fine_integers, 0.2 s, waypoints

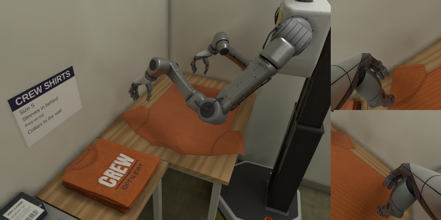R 505 -190 180, -1 0 -100, 100 -3 -1, 50, tips 13 17 134, 25 84 135, 6 83 135, -11 85 131. L 707 209 170, -1 0 -100, -100 2 1, 49, tips 13 -18 134, 25 -83 136, 6 -83 135, -11 -85 131. Base. Camera 172 1205 854, 31 -76 -56, -93 -37 0
50466,-18966,17955,-22452,-21865,148,5001,1307,1700,13399,2473,8355,13533,642,8287,13536,-1125,8544,13136,70659,20875,16964,21912,-22439,-46,4905,1325,-1806,13397,2473,-8319,13585,639,-8342,13534,-1119,-8541,13129,0,0,0

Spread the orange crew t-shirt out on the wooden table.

53993,-20944,15970,-22501,-21894,40,4629,1307,2000,13399,2474,8163,13529,643,8173,13540,-1126,8232,13135,72489,19395,14948,21878,-22548,38,3970,1325,-1706,13397,2473,-8119,13585,639,-8142,13534,-1120,-8198,13128,0,0,0
